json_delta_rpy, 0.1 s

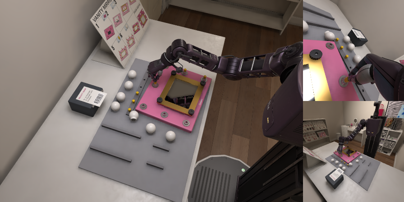R 559 -190 75, 0 -1 -100, 90 43 0, 0, tips 11 33 105, 15 40 105, 5 36 58, -9 34 51, -18 34 46. Base. Camera 374 517 943, 15 -55 -82, -95 -32 4

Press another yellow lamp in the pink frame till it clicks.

{"arm": {"position": {"x": 13.1, "y": 14.5, "z": 0.5}, "rotation": {"roll": 0.1, "pitch": 0.0, "yaw": 3.0}, "grip": 0.03, "thumb": {"thumb_x": 0.1, "thumb_y": -7.7, "thumb_z": 0.2}, "index": {"index_x": -0.9, "index_y": 10.0, "index_z": 0.9}, "middle": {"middle_x": 0.0, "middle_y": 0.0, "middle_z": 1.5}, "ring": {"ring_x": -0.2, "ring_y": -0.6, "ring_z": 1.5}, "little": {"little_x": -0.1, "little_y": -0.5, "little_z": 1.2}}}
